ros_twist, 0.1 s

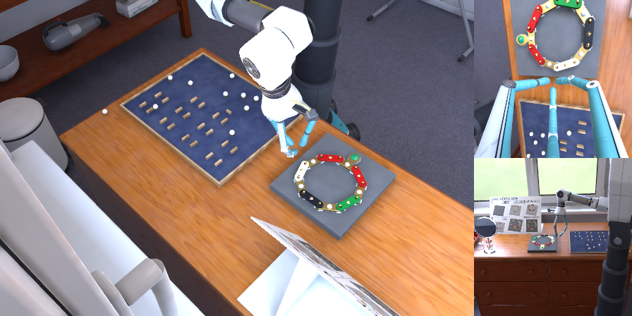R 450 -355 71, 3 28 -96, -17 -94 -28, 15, tips 0 -15 199, 11 6 198, -12 7 198. Base. Camera 998 -736 837, -58 24 -78, 42 91 -3

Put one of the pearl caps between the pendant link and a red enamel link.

twist: {linear: {x: -0.230, y: -0.078, z: 0.004}, angular: {x: -0.24, y: 0.07, z: 0.11}}
gripper: {position: 0.021}
thumb: {thumb_x: 0.000, thumb_y: 0.000, thumb_z: 0.000}
index: {index_x: 0.000, index_y: 0.000, index_z: 0.000}
middle: {middle_x: 0.000, middle_y: 0.000, middle_z: 0.000}
cmd_vel: {linear: {x: 0.000, y: 0.000}, angular: {z: 0.00}}
